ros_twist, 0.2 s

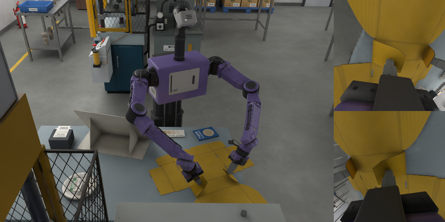R 605 -135 879, 0 42 -91, -1 -91 -42, 0. L 604 60 879, -1 -42 -91, -1 -91 42, 0. Base. Camera 1502 -722 2047, -75 34 -56, 40 92 1

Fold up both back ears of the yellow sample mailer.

right_twist: {linear: {x: 0.001, y: 0.070, z: -0.092}, angular: {x: 0.00, y: 0.00, z: 0.00}}
right_gripper: {position: 0.000}
left_twist: {linear: {x: -0.003, y: -0.070, z: -0.095}, angular: {x: 0.00, y: 0.01, z: 0.00}}
left_gripper: {position: 0.000}
cmd_vel: {linear: {x: 0.000, y: 0.000}, angular: {z: 0.00}}
